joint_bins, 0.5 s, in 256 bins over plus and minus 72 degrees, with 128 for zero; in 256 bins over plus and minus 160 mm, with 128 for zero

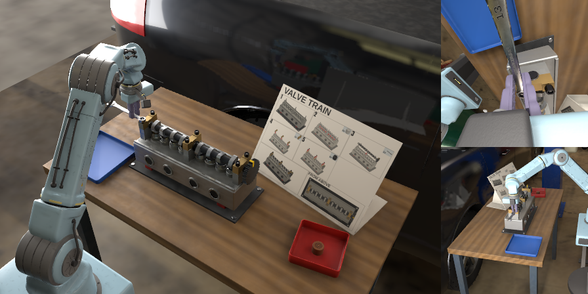R joints -13 39 19 81 -31 77 -75, 574 239 190, -8 2 -100, 99 -8 -8, 12. Torso joints 493. Base. Camera -224 -666 1030, 63 44 -64, 57 -82 0

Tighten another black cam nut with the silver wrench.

127 129 123 125 132 128 146 0 128 128 128 128
